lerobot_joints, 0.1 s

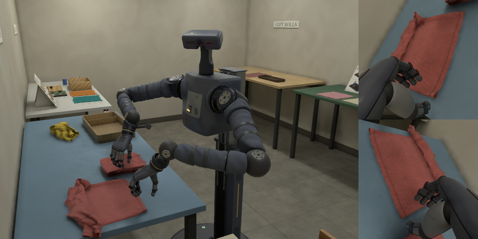R joints 72 47 -92 125 -137 60 -126, 451 -83 89, -1 -1 -100, 82 57 -1, 42, tips 15 18 124, 21 75 125, 4 75 125, -13 76 122, -27 78 109. L joints 35 60 -45 116 67 -60 -2, 477 212 88, 0 0 -100, -69 73 0, 42, tips 15 -18 124, 21 -75 125, 4 -75 125, -12 -76 122, -28 -78 109. Torso joints 694. Base. Camera 905 1227 724, -48 -83 -30, -87 50 -1
{"right_j1.pos": 72.4, "right_j2.pos": 46.9, "right_j3.pos": -92.5, "right_j4.pos": 124.9, "right_j5.pos": -137.4, "right_j6.pos": 60.0, "right_j7.pos": -126.5, "right_grip.pos": 44, "right_thumb_x.pos": 15.1, "right_thumb_y.pos": 18.3, "right_thumb_z.pos": 124.2, "right_index_x.pos": 20.9, "right_index_y.pos": 75.5, "right_index_z.pos": 125.5, "right_middle_x.pos": 4.3, "right_middle_y.pos": 75.2, "right_middle_z.pos": 125.5, "right_ring_x.pos": -12.6, "right_ring_y.pos": 76.3, "right_ring_z.pos": 121.7, "right_little_x.pos": -27.1, "right_little_y.pos": 78.4, "right_little_z.pos": 108.9, "left_j1.pos": 35.5, "left_j2.pos": 59.7, "left_j3.pos": -44.5, "left_j4.pos": 116.5, "left_j5.pos": 67.2, "left_j6.pos": -59.7, "left_j7.pos": -1.8, "left_grip.pos": 43, "left_thumb_x.pos": 15.1, "left_thumb_y.pos": -18.4, "left_thumb_z.pos": 124.3, "left_index_x.pos": 20.6, "left_index_y.pos": -75.2, "left_index_z.pos": 125.4, "left_middle_x.pos": 4.1, "left_middle_y.pos": -75.1, "left_middle_z.pos": 125.4, "left_ring_x.pos": -12.4, "left_ring_y.pos": -76.4, "left_ring_z.pos": 121.5, "left_little_x.pos": -27.8, "left_little_y.pos": -78.2, "left_little_z.pos": 109.0, "t1.pos": 694.0, "forward.pos": 0.0, "left.pos": 0.0, "turn_left.pos": 0.0}

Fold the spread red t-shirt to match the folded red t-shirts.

{"right_j1.pos": 69.6, "right_j2.pos": 45.8, "right_j3.pos": -94.0, "right_j4.pos": 120.3, "right_j5.pos": -139.8, "right_j6.pos": 55.0, "right_j7.pos": -129.6, "right_grip.pos": 43, "right_thumb_x.pos": 14.9, "right_thumb_y.pos": 18.7, "right_thumb_z.pos": 124.2, "right_index_x.pos": 20.9, "right_index_y.pos": 75.9, "right_index_z.pos": 125.5, "right_middle_x.pos": 4.3, "right_middle_y.pos": 75.8, "right_middle_z.pos": 125.5, "right_ring_x.pos": -12.6, "right_ring_y.pos": 76.2, "right_ring_z.pos": 121.7, "right_little_x.pos": -27.0, "right_little_y.pos": 78.2, "right_little_z.pos": 108.9, "left_j1.pos": 34.0, "left_j2.pos": 57.0, "left_j3.pos": -46.4, "left_j4.pos": 112.3, "left_j5.pos": 66.2, "left_j6.pos": -56.7, "left_j7.pos": -6.9, "left_grip.pos": 43, "left_thumb_x.pos": 15.0, "left_thumb_y.pos": -18.9, "left_thumb_z.pos": 124.3, "left_index_x.pos": 20.7, "left_index_y.pos": -75.7, "left_index_z.pos": 125.4, "left_middle_x.pos": 4.0, "left_middle_y.pos": -75.6, "left_middle_z.pos": 125.5, "left_ring_x.pos": -12.5, "left_ring_y.pos": -76.3, "left_ring_z.pos": 121.5, "left_little_x.pos": -27.8, "left_little_y.pos": -78.0, "left_little_z.pos": 109.1, "t1.pos": 694.0, "forward.pos": 0.0, "left.pos": 0.0, "turn_left.pos": 0.0}
